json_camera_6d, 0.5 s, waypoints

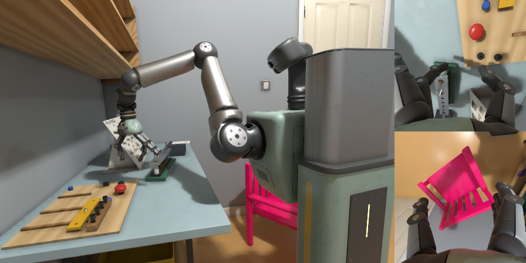R 637 -17 1200, 6 99 15, -96 9 -26, 126, tips 0 -75 145, 23 74 147, 0 74 147, -23 74 147. L -251 96 782, 8 98 15, -99 7 8, 60, tips 0 46 145, 23 -103 129, 0 -31 147, -23 -98 133. Base. Camera 338, -6 -99 -15
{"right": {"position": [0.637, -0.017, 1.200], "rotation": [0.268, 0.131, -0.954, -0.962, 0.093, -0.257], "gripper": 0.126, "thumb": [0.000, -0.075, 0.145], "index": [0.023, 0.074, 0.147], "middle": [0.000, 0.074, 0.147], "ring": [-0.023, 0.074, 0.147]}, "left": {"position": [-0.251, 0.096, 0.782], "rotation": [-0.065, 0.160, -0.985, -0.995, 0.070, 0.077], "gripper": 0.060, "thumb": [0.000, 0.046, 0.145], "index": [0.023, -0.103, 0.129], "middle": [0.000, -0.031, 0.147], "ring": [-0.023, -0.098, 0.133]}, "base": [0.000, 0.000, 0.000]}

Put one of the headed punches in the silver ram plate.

{"right": {"position": [0.637, -0.017, 1.199], "rotation": [0.268, 0.132, -0.954, -0.962, 0.094, -0.257], "gripper": 0.126, "thumb": [0.000, -0.075, 0.145], "index": [0.023, 0.074, 0.147], "middle": [0.000, 0.074, 0.147], "ring": [-0.023, 0.074, 0.147]}, "left": {"position": [-0.286, 0.153, 0.689], "rotation": [-0.065, 0.158, -0.985, -0.994, 0.076, 0.078], "gripper": 0.031, "thumb": [0.000, 0.027, 0.145], "index": [0.023, -0.103, 0.129], "middle": [0.000, -0.020, 0.147], "ring": [-0.023, -0.102, 0.129]}, "base": [0.000, 0.000, 0.000]}
